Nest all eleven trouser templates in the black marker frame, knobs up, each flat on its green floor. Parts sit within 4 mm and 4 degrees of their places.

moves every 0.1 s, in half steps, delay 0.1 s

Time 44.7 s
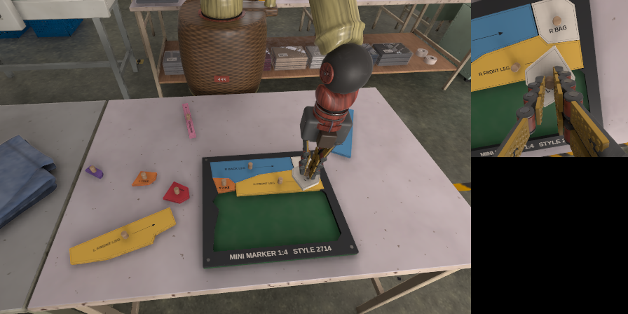C549 R550625346500600501599500488011e520491427

R532502397496530500500
R529508409497528498500
R522514427497528498500
R514524452498526499500
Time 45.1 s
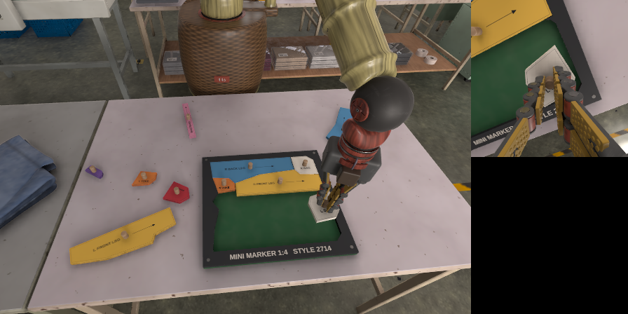C549 R557627325500600501594500467011e524511416

R509530470497520501500
R503530488497512501500
R501522498498506499500
R498510503
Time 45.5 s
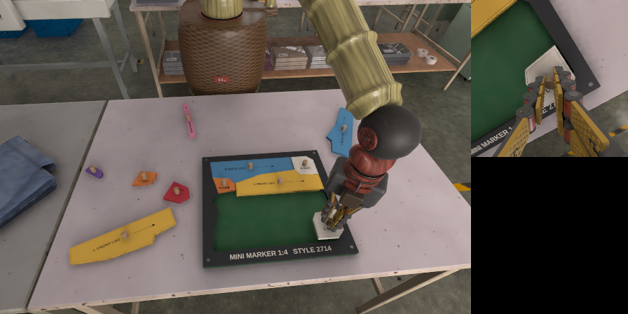C549 R559634319500600500589501455011e525526412

R496500502498500499500
hold
hold
hold
hold
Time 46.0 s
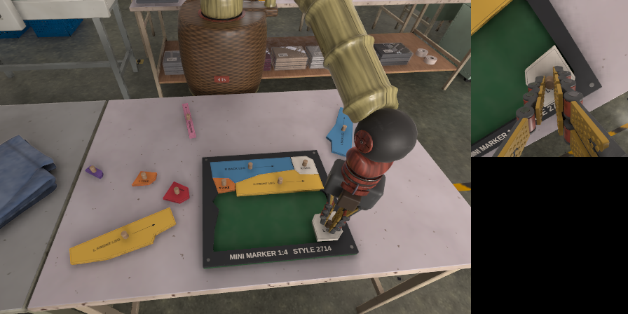C549 R559635318500600500589500454011e525527411

R498494506
hold
hold
hold
hold
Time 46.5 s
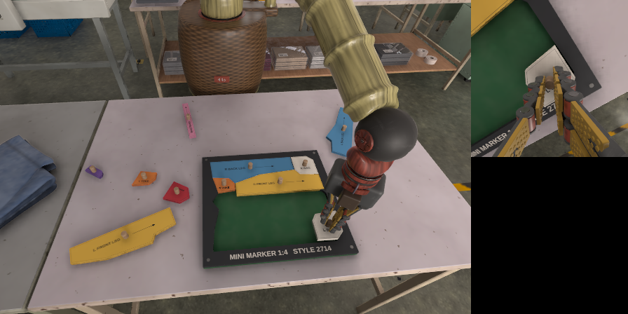C549 R559635319500600500589500454011e525527412

R497498505
R498502506498496499500
R498506506
R498506506500498500500
R498506503
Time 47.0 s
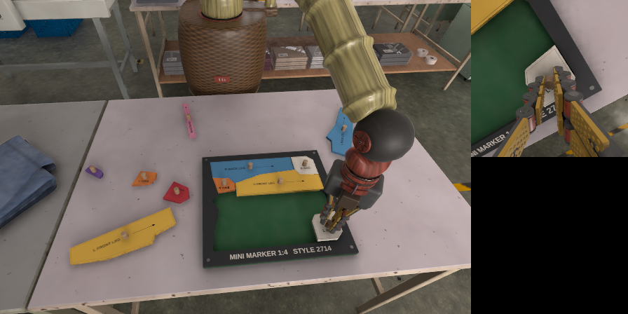C549 R559636319501600499590499456011e525526412

R499506502
R499506502
R500506504
R501502503498500499523
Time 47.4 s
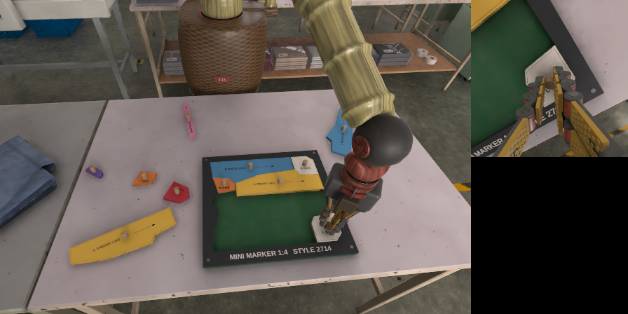C549 R559639319500600500590500456011e525529411

hold
hold
hold
R498498503
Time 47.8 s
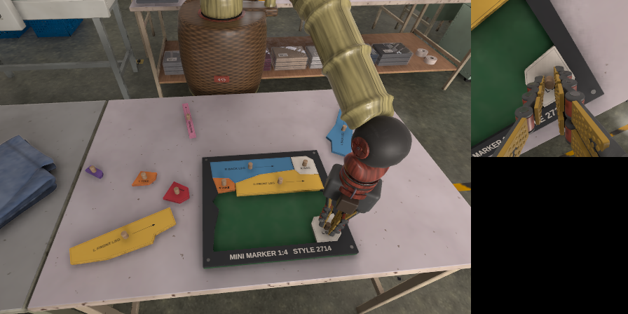C549 R560639319500600499590499456016e526530411

hold
hold
hold
hold
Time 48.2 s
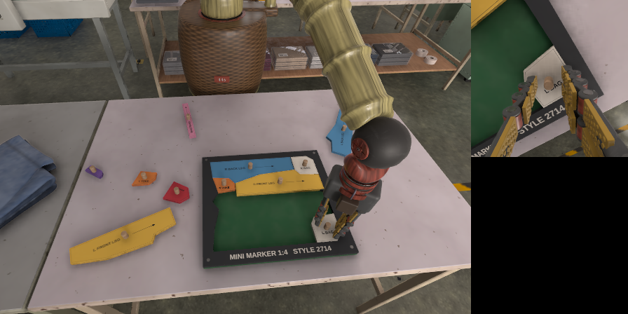C549 R560640319501600499590499456034e525530411

hold
R498478503500492500500
R498460506500484500500
R502450515500476500500
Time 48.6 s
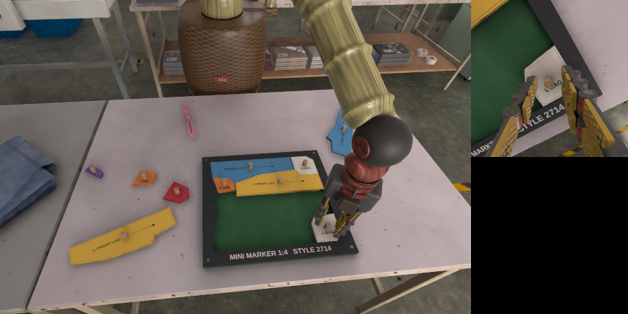C549 R560637318501600499592499460034e525529411

R507456530500470500500
R516462546500468500500
R524472563500466500500
R530482583502466501500
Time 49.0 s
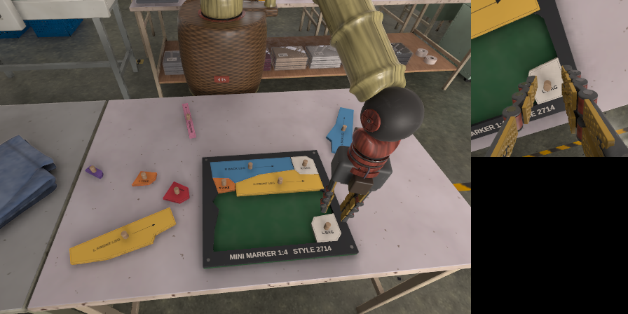C549 R562630326501600499598499481034e526517415

R536488596502466501500
R538492602500466500500
R538494604500466500500
R538494604503468499500
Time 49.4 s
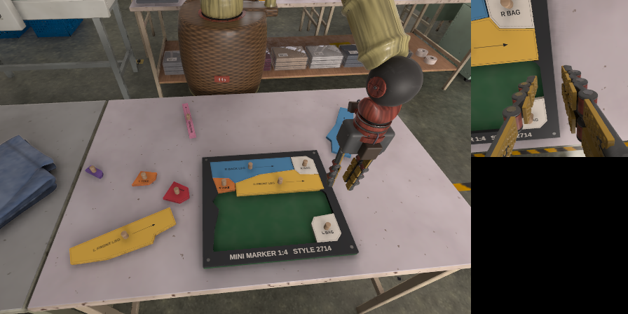C549 R569628343500600499600500503034e531502425

R538496602503468499500
R539496600502466501500
R539496603502466501500
R539496603503466499500
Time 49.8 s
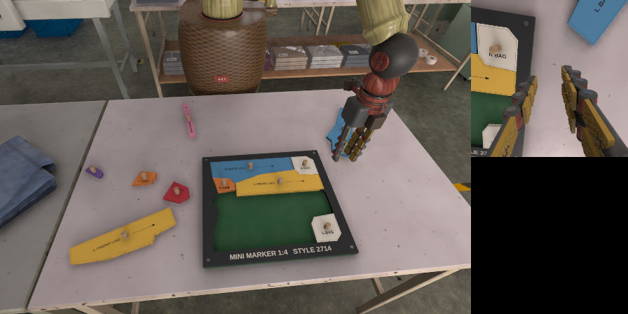C549 R579628368500600499595500531034e536491435

R538496602503466499500
R538496602500466500500
R539498600500466500500
R536504596503468499500
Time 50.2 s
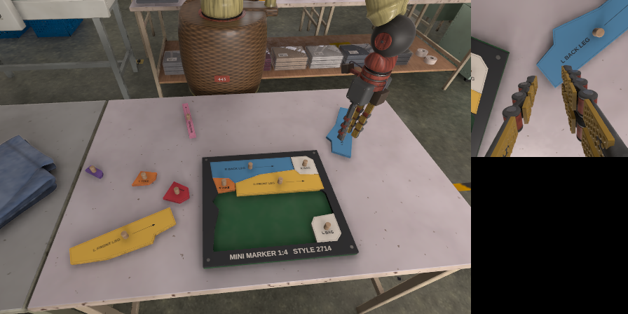C549 R588628390500600499584501554034e541484446

R533508587503468499500
R525516570503466499500
R519518552501468498500
R511518535500476500500
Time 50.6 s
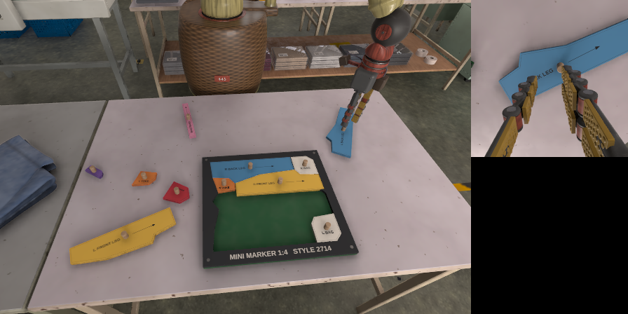C549 R595631406500600500568500573034e546482455

R506514520500484500500
hold
R498500503501498498500
hold
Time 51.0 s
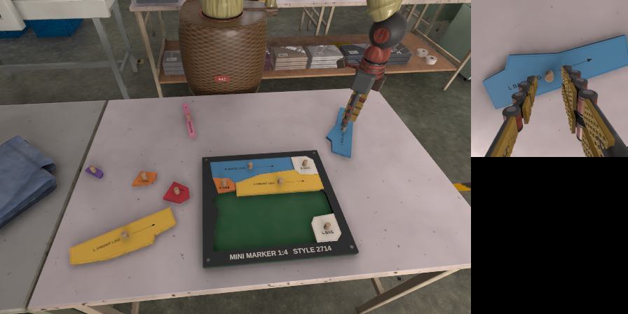C549 R596635410500600500560500580034e549483456

hold
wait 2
R500496500
hold
hold
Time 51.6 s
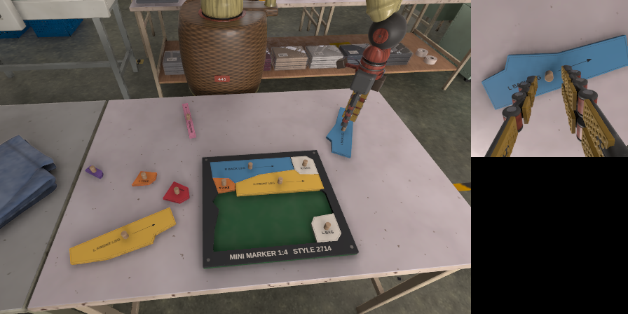C549 R596635410500600500560500580034e548483456

hold
R497506501
R497516501
R497524501
R497524501500500500466
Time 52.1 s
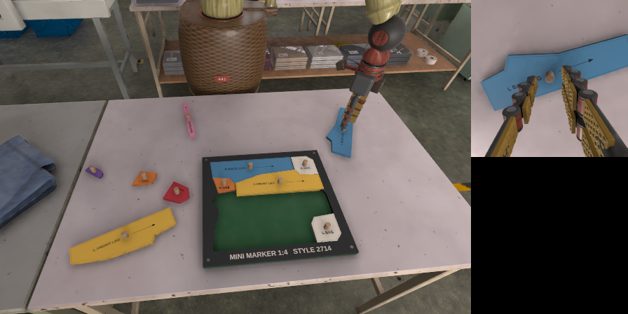C549 R596637410500600500560500580034e549485455

R497518501
R498510503
R498504503
hold
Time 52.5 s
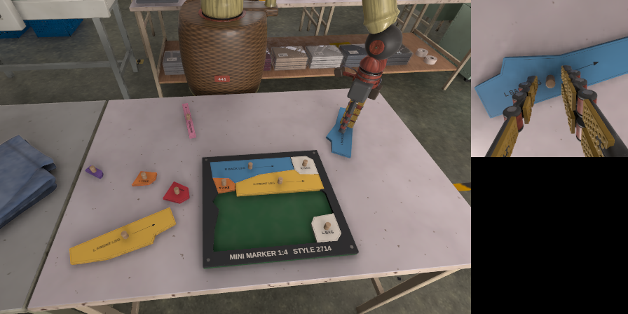C549 R596641409500600500560500580031e550488454

hold
hold
hold
hold
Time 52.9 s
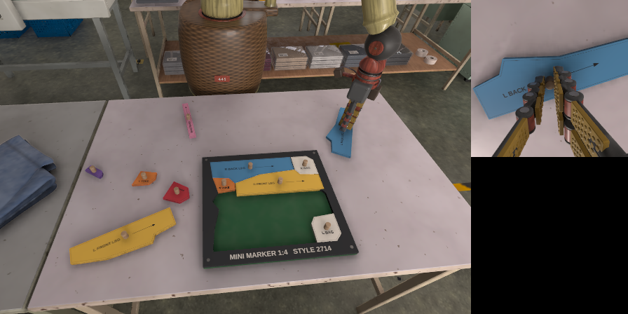C549 R596642410500600500560500580012e551489454

R499478502
R497458501
R491442492500506500500
R480440483500510500500
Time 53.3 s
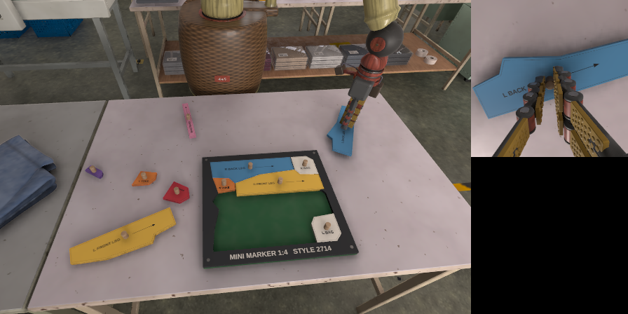C549 R596638409500600500560500580011e549486455

R470446465500516500500
R460458451500522500500
R445472437500526500500
R437480427499526502500
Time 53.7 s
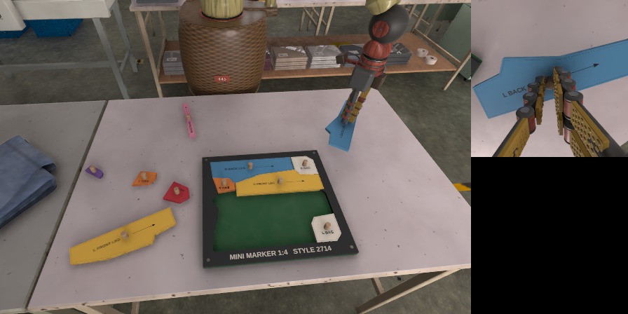C549 R590628402501600500569500572011e543480454

R433486422499524502500
R433492422499524502500
R431496421498524499500
R431496421498524499500
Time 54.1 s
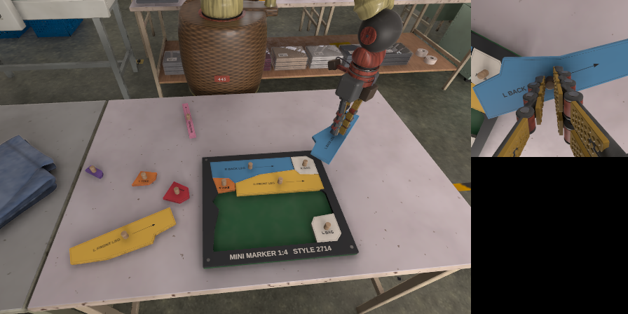C549 R577625385500600501582500558011e535481446

R431496421499524502500
R433496422499524502500
R433496422497524501500
R431494421497526501500
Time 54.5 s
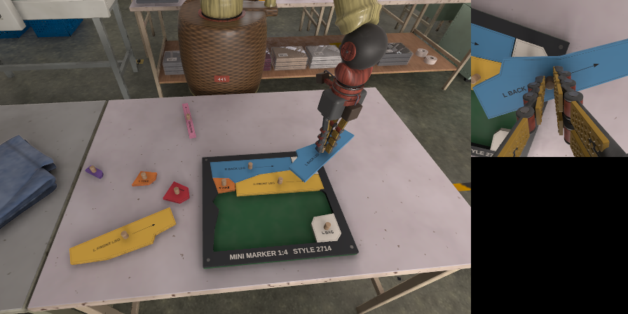C549 R562626368500600501591499542011e527485436

R431494421497526501500
R433496422499524502500
R433496422500524500500
R431494421498524499500
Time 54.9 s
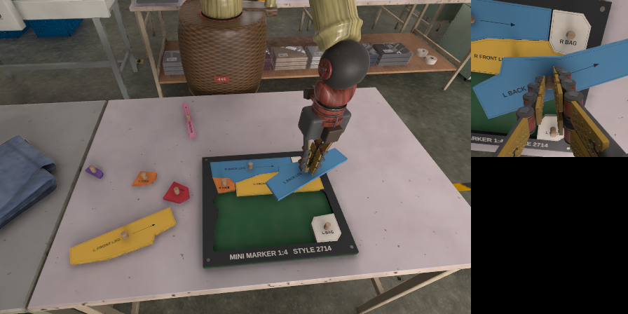C549 R548626350500600500597500524011e519491428

R431496421497524501500
R431496421497524501500
R433498422497526501500
R434500425497526501500
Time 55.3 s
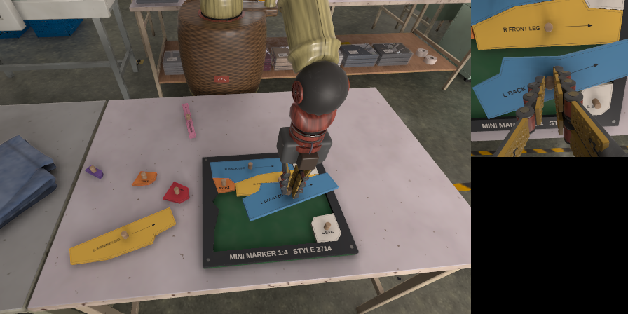C549 R534626333500600500600500506011e512499419

R442506435499524502500
R453514447500524500500
R469524464497522501500
R478530479497518501500
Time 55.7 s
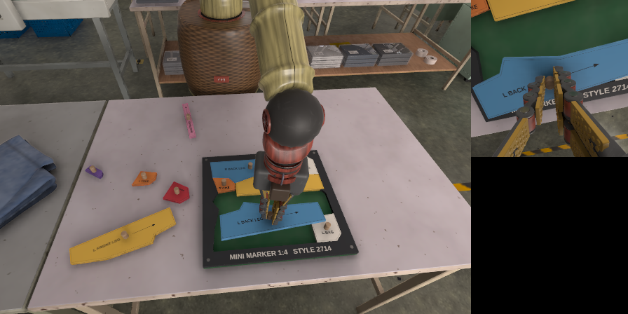C549 R521628318500600501599500487011e505512411

R489528491497510501500
R494520498498504499500
R499510502
hold
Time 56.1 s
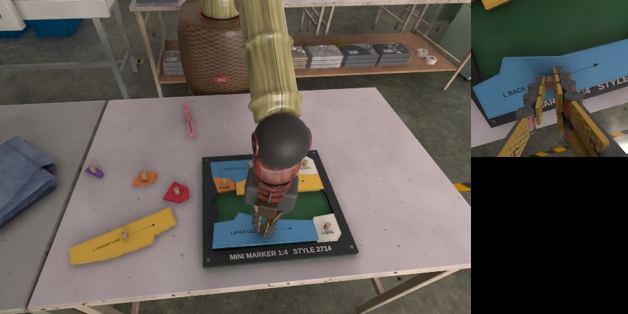C549 R518635314500600500598500478011e504519409

hold
R498494503
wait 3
R497494505
hold
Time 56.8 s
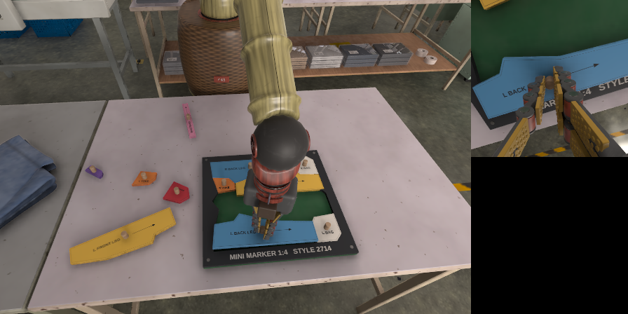C549 R518635314500600500598500478011e504519409

hold
hold
R499498502
R501502503500498500500
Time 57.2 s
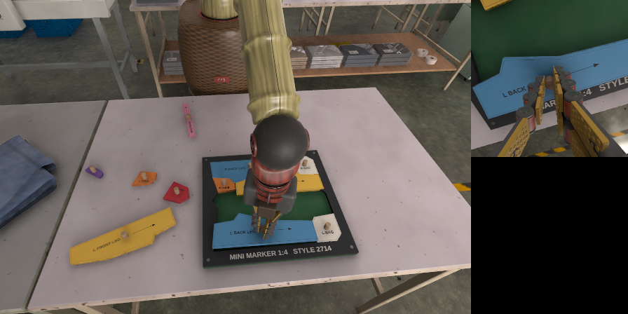C549 R518635314500600500598500478011e504519409

R500506504
R500508504
R498506503
R497504501
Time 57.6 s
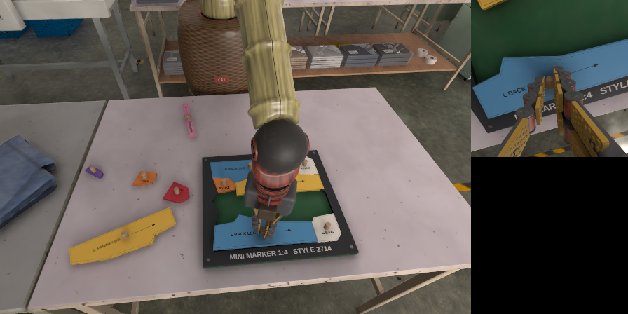C549 R519638314500600500598500479011e504521408

R497504501
R497504501
R494504501500500500523
hold
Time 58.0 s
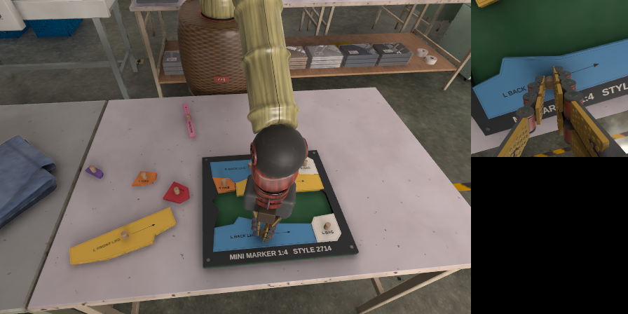C549 R518639314500600500598500479011e504523408

R497498501
hold
hold
hold
